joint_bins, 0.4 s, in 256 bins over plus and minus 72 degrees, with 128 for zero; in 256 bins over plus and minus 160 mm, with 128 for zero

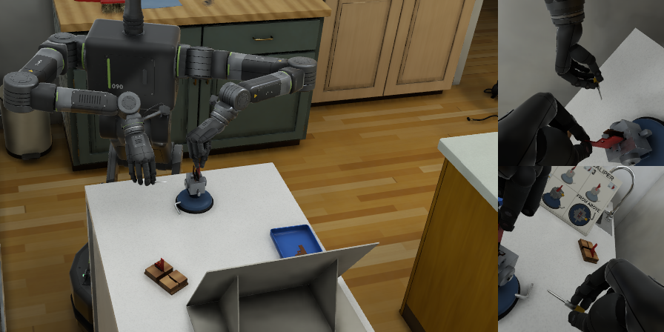R joints 96 11 -95 110 -135 73 -90, 434 117 105, 13 15 -98, 92 34 18, 7, tips 15 35 125, 21 56 126, 4 57 125, -12 51 122, -28 53 110. L joints 118 83 -108 129 92 -47 -20, 401 256 151, 35 6 -94, -46 88 -11, 0, tips 15 -39 124, 17 -51 125, 6 -44 64, -10 -41 57, -22 -42 52. Torso joints 312. Base. Camera 2086 356 1339, -82 2 -57, -3 100 8

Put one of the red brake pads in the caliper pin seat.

128 128 128 128 128 128 128 0 129 127 128 128 128 128 128 128 128 128 128 128 128 128 128 128 128 128 128 128 128 128 0 128 128 128 128 128 128 128 128 128 128 128 128 128 128 128 128 128 128 128
